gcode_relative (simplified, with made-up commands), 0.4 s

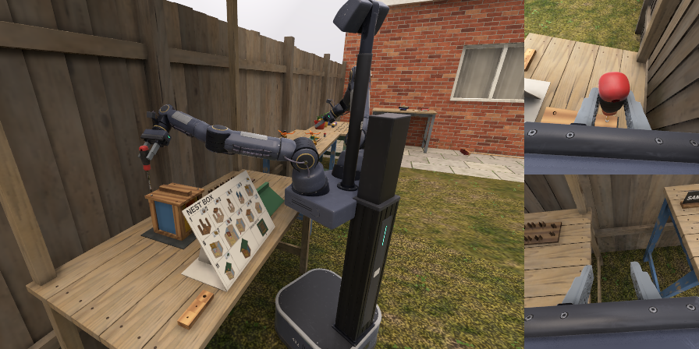R 516 -431 368, 70 33 -64, 43 -90 0, 50. L 461 695 359, -40 64 -65, 85 53 0, 32. Base. Camera -582 916 641, 74 -58 -35, -62 -79 0

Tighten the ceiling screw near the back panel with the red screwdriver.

T1 G91 G1 X0.1 Y-0.3 Z-0.2
T2 G91 G1 X0.4 Y0.2 Z-0.4 A0.3 B-0.1 C2.7 S0.0
